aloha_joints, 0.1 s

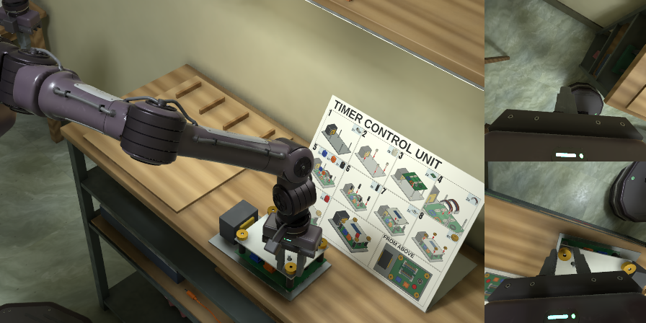R joints 60 104 -96 73 -57 17 -119, 205 -707 88, 0 0 -100, -4 100 0, 32. L joints 97 38 -115 79 -70 9 132, 553 248 136, 0 0 -100, 0 -100 0, 0. Torso joints 767. Base. Camera -771 -1091 1307, 67 34 -66, 45 -89 0
[1.694, 0.659, -2.007, 1.382, -1.229, 0.160, 2.299, 0.00, 1.053, 1.812, -1.684, 1.269, -0.996, 0.289, -2.078, 0.29, 0.767, 0.000, 0.000, 0.000]

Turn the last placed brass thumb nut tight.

[1.694, 0.659, -2.007, 1.382, -1.229, 0.160, 2.298, 0.00, 0.947, 1.809, -1.616, 1.272, -0.965, 0.317, -2.526, 0.29, 0.767, 0.000, 0.000, 0.000]
